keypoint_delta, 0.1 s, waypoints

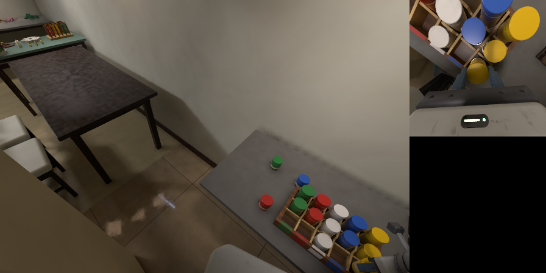R 515 669 97, -1 99 14, 100 0 3, 47. Base. Camera 773, 0 71 71, 100 0 0

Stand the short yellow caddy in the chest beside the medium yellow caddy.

R500538500506500501494500500 B501500500
